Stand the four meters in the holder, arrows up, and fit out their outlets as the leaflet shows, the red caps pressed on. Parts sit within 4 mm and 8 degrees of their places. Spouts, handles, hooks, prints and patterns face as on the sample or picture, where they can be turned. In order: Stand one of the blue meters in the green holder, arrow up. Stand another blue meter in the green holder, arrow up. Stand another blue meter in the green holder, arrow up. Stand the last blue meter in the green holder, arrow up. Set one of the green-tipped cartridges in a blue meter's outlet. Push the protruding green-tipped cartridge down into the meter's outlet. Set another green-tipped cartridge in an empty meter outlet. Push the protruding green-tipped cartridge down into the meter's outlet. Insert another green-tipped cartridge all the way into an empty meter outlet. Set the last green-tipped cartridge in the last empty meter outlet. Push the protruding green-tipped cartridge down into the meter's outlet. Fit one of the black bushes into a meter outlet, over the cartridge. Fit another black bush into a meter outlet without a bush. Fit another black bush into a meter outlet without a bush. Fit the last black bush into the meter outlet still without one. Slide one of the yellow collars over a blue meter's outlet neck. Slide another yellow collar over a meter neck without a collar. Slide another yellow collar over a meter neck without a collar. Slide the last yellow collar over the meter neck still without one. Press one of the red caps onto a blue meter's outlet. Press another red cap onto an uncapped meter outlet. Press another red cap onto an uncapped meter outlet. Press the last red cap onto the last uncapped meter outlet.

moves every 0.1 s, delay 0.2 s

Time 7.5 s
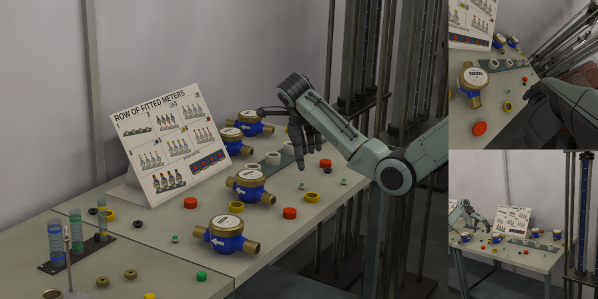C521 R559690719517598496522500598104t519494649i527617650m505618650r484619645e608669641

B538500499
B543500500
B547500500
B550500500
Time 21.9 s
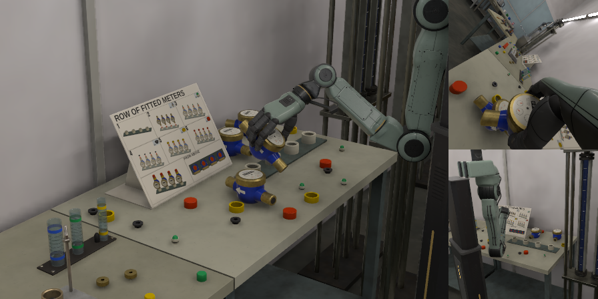C521 R537694753460591510430477433075t521510648i528603650m505605650r484598645e646694755

R521495543505500508500
R520496543505500508500t498540493
R520496543505500508500
R521497543505500508500
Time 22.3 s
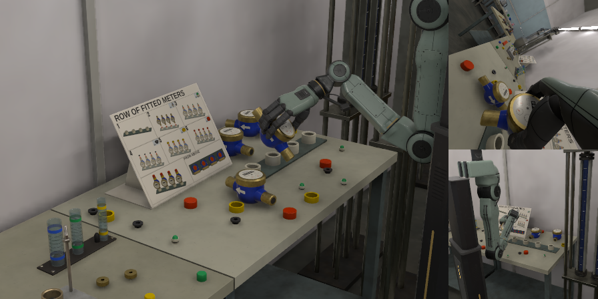C521 R546692773449585515434472431075t521510648i528603650m505605650r484598645e655694752

R522497544505501509500
R522498545506502509500
R522499546507502509500
R523500548507502509500
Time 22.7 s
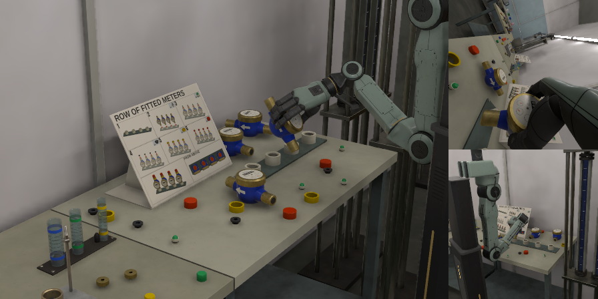C521 R555692793438576520437468429075t521510648i528603650m505605650r484598645e656694748

R523500549507502509500
R523501548507502509500
R523502548507502509500
R523502549507503509500t497540493r501497500
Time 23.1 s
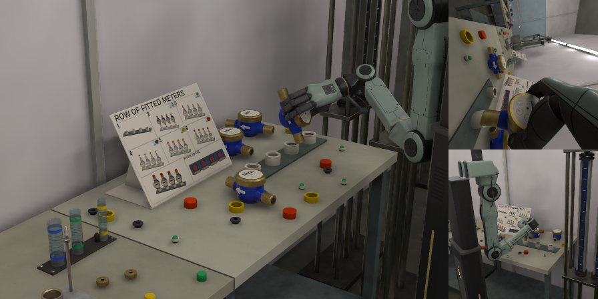C521 R564693814429564528441466427075t521510648i528603650m505605650r484598645e653694749

R523501548507503509500
R523501548507503509500
R524502549508503509500
R523503548508503509500
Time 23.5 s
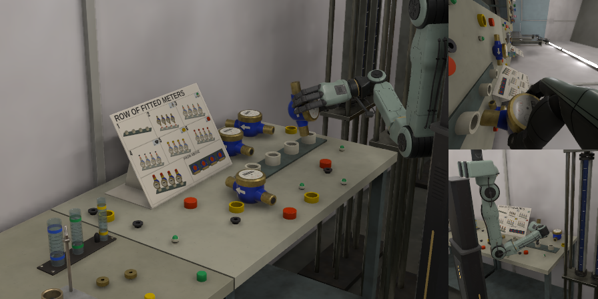C521 R573694836422550536443465425075t521510648i528603650m505605650r485598646e650694758

R521505544507502509500
R515510530505502506500
R509512517503502503500t496540493m501487499r500496499
R504506506
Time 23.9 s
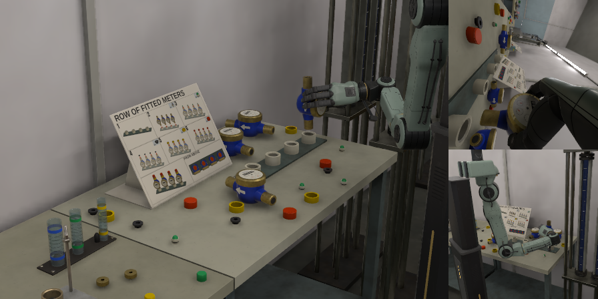C521 R582697856417535542446465423075t521510648i528603650m505605650r485598646e650693771

hold
hold
hold
hold
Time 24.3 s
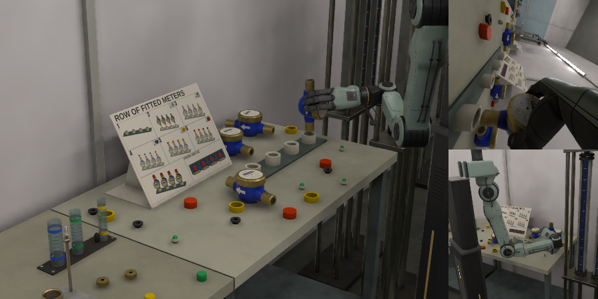C521 R583700859417534544446466423075t521510648i528603650m506605650r485598645e650692774

hold
hold
R501503498501499501500
R502509498502499502500
R502512499
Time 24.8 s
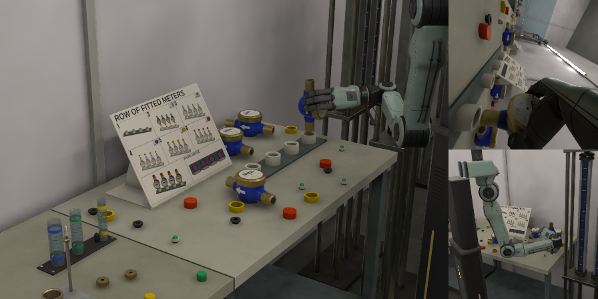C521 R583700859417534544445466424075t521510648i528603650m506605650r485598645e650692774

R501513499
R501512499
R501511499t495541493
R501508499
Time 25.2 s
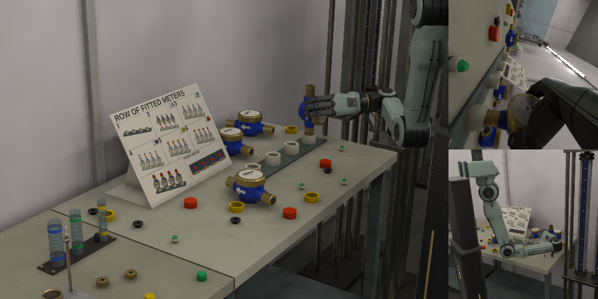C521 R584706859416532544447466423075t521510648i528603650m506605650r485598645e650692774

R501505499
R501501499
hold
hold
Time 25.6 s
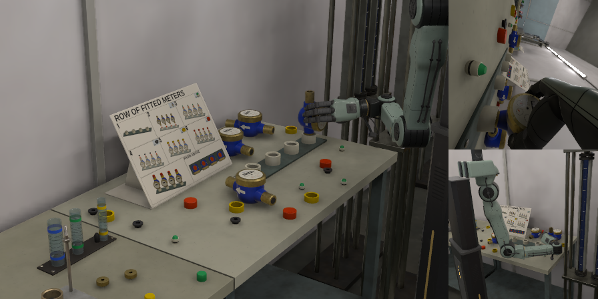C521 R584711859416531544447466423075t521510648i528603650m506605650r485598645e650692774

hold
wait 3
R501498500500500501500
R501500500t497531496i498482499m501490499r500496500
Rt499510500i499494500m500497500r500499500
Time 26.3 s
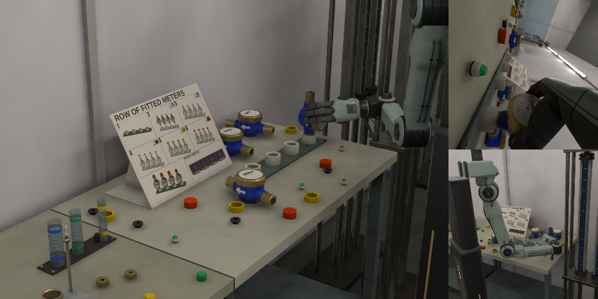C521 R584711859416532544447466423075t520510648i528603650m506605650r485598645e650692774

R500499500t500499500i501500500m500501500r500501500
Ri500501500
R499499500t499501500i500501500m500501500r500501500
Rt499501500i499501500m500501500r500502500
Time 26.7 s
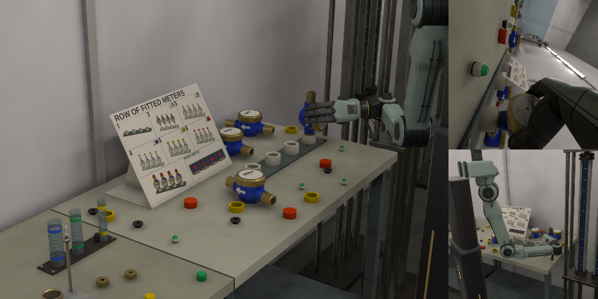C521 R584711859415530544447465423078t521508648i529604650m506606650r485598645e650692775

Rt499499500i500503500m500503500r500503500
Rt499494500i500506500m500506500r500508500
Rt499494500i499506500m500504500r500509500
Rt499496500i499502500
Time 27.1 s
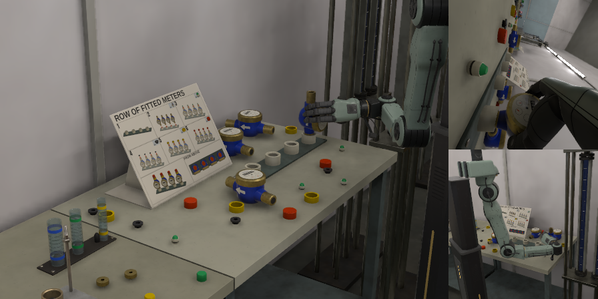C521 R584711859416531544447465423082t520506648i528606650m506608650r485601645e650692775

Rt500499500m499500500r499504500
R502500499t500497500i500502500m499504499r499505500
R504499497t500494501i500506501m500507500r500508500
R505499496i500507500m500506500r500507500
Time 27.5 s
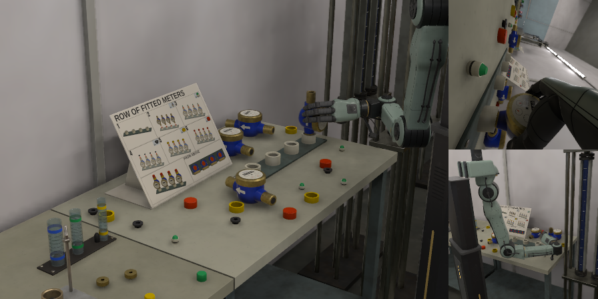C521 R584711859416531544447465423091t519501648i528611650m506612650r484610645e650692775

R505500497t500497500m500502500
R504500497
R503499498
hold
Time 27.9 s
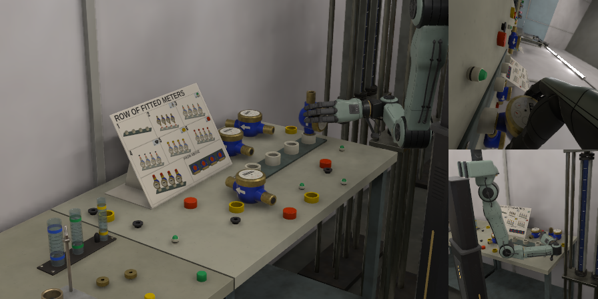C521 R586711858416531544447465423104t519495649i528617650m505618650r484618645e651692773

hold
hold
R510496493
R521491484499500500500
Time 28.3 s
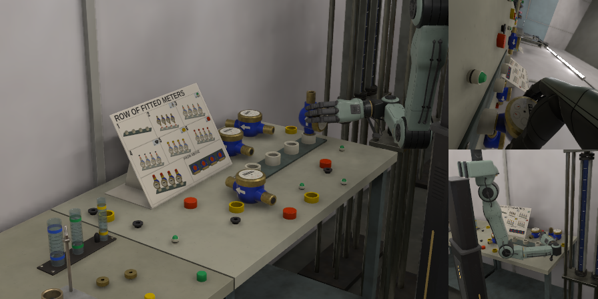C521 R587711857416531544447465423104t519495649i528618650m505617650r484618645e651692773

R527484475498500498500
R528480469497501495500
R520483466494502490500
R511487465491503487500
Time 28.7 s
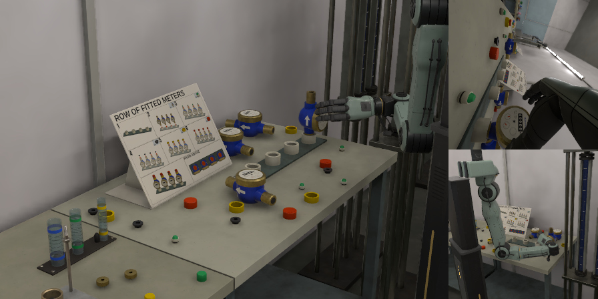C521 R596706849417534544446465423104t519495649i528618650m505617650r484618645e652693766

R506490465490503486500
R504492467490502486500
R503493474492502489500
R503495482494501493500
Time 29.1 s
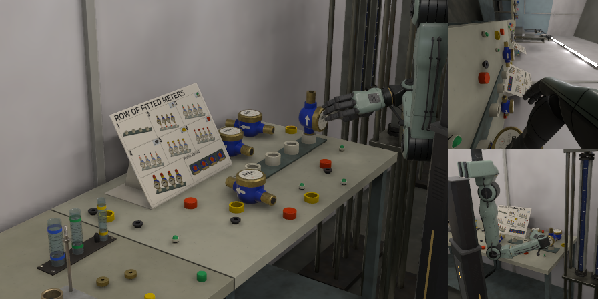C521 R602701833428555542435468431104t519495649i528618650m505617650r484618645e650694752

R502498491496500496500
R500499498
hold
R500500500
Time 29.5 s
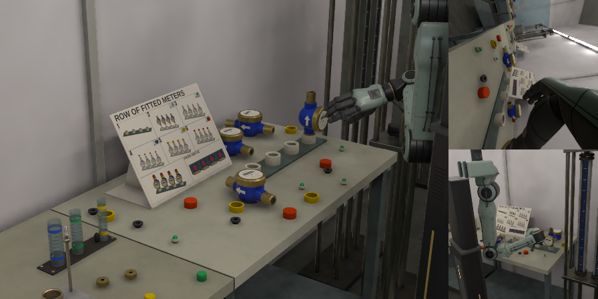C521 R603700826435565538431470434104t519495649i528618650m505617650r484618645e650694747

R500501500
R500505500e500505499
R500513500e500513499
R500520500e500519499
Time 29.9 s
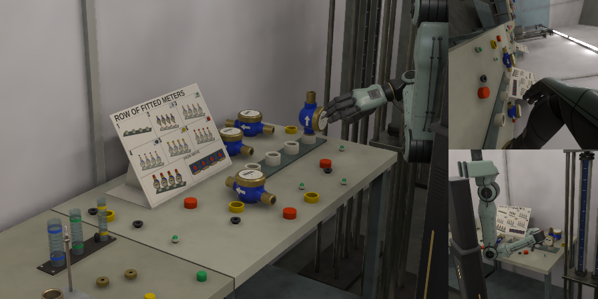C521 R603700826435565538431469434104t519495649i528618650m505617650r484618645e650694747

R500523500e500520499
R500522500e500520499
R500516500e500520501
R500508500e500514501
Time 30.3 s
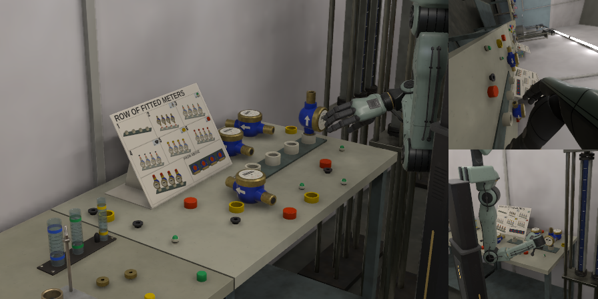C521 R603709826434565538431469434104t519495649i528618650m505617650r484618645e650701747

hold
hold
R500501500
hold
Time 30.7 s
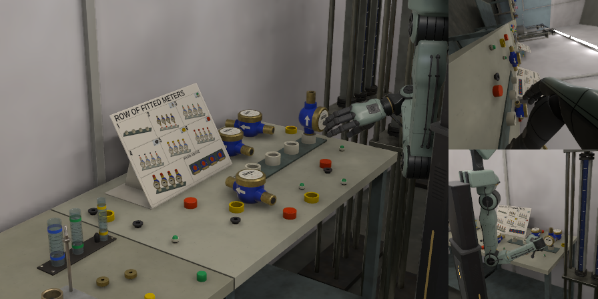C521 R603712826434565538431469434104t519495649i528618650m505617650r484618645e650707747

hold
R491498501498501498500
R479496502496501494500
R468495503494502491500
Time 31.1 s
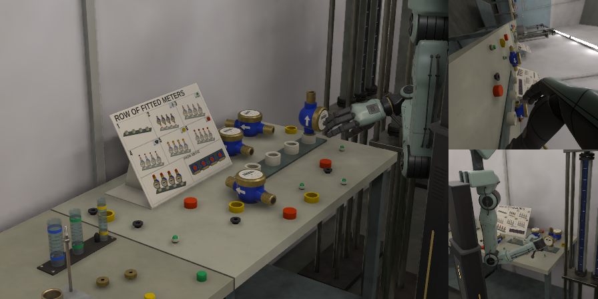C521 R603713826435566538431469435104t519494649i528618650m505617650r484618645e650706747

R462494504492503490500
R459493505491503490500
R457492505490502489500
R455492505490502489500
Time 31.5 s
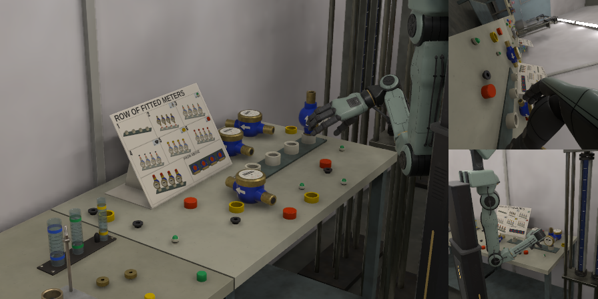C521 R588711828447578532424473440104t519495649i528618650m505617650r484618645e651707752

R453492506489503489500
R451492506488503488500
R450492506488503488500
R450492507488503489500
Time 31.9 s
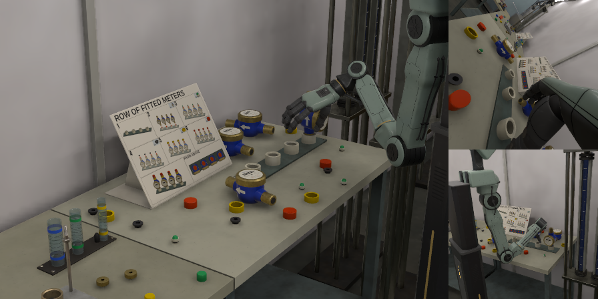C521 R569709830464591520418479447104t519495649i528618650m505617650r484618645e645705769

R450493507488503489500
R450493507488503489500
R450493507488503489500
R451493507488504489500
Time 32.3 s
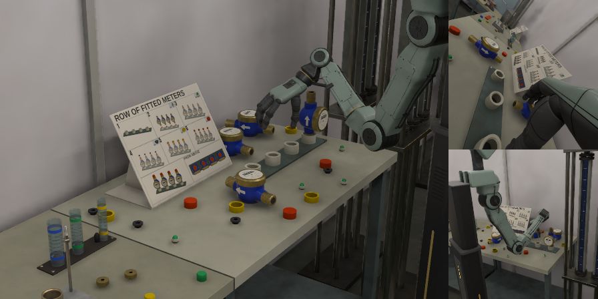C521 R548706832483598504412486454104t519495649i528618650m505617650r484618645e628699787

R454493506488504490500
R458494506489503492500
R463496506490502493500
R467498505491502494500
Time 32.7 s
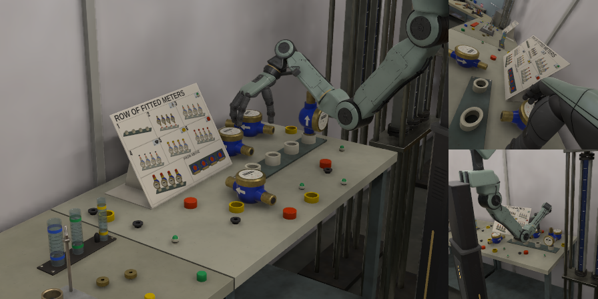C521 R527703834500599485408494461104t519495649i528618650m505617650r484618645e609686800

R469499505492503494500
R474504504494503495500
R481511503496502497500
R489513502497501499500
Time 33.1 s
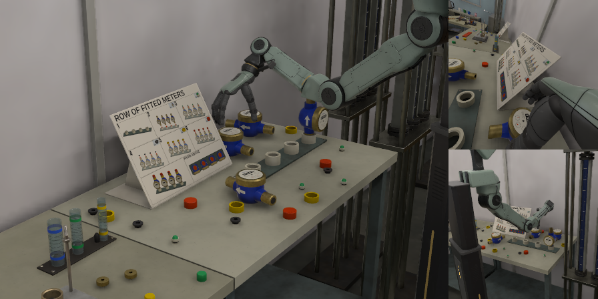C521 R513703835510595472407499464104t519495649i528618650m505617650r484618645e595671809

hold
hold
hold
hold
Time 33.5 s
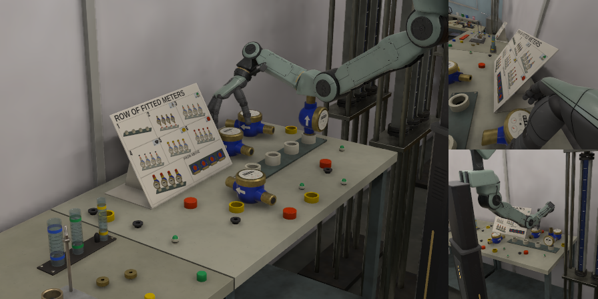C521 R509706836512594468406500465104t519495649i528618650m505617650r484618645e591665811

hold
hold
hold
R500511499
R499522499500500499500
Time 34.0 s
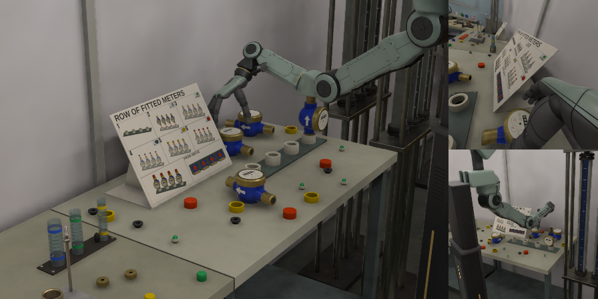C521 R509706836511594468406500465104t519495649i528618650m505617650r484618645e591666811

R499524499
R499520500t500502500i500497500m500498500r500498500
R500516500t500503500m500499500r500495500
R501512500t500509501i500495501m500497500r500493500
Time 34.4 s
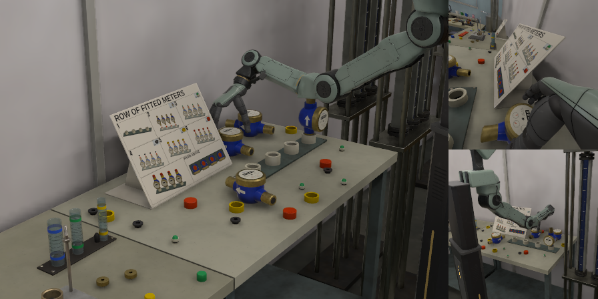C521 R509715836513594468406501465104t519495649i528618650m505617650r484618645e591666810

R501509500t500501500i500498500m500498500r500499500
R500508501t500503500i500496500m500495500r500498500
R500506501t500503499i500496499m500495500r500497500
R500504500t500504500i500496500m500495500
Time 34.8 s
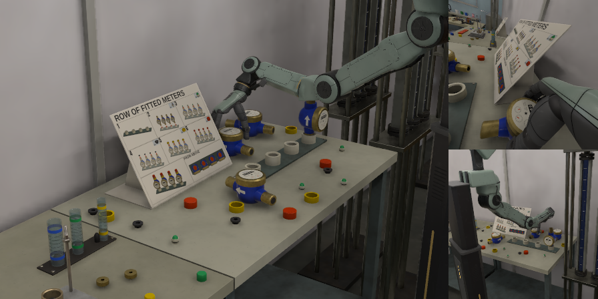C521 R509720836512594468406500465095t519500649i528613650m505614650r484613645e592666810

R500504500t501513501i500492501m500495500
R500504500t500501500i500499500m500499500
R500504500t500498500
R499505500m500498500r500498500
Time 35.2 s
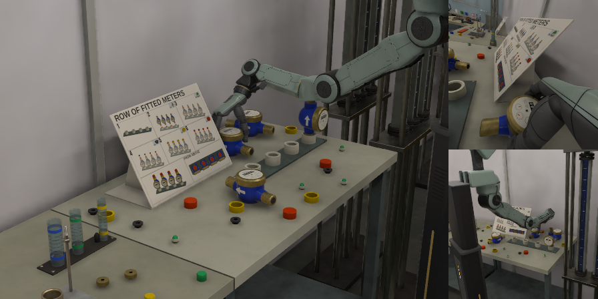C521 R509722836512594468406500465082t520506649i528607650m505608650r484610645e591666810

R499504500m500495500r500495500
R500502500r500495500
Ri500498500m500500501r500494500
Rt500515501i500491501m500497500r500498500
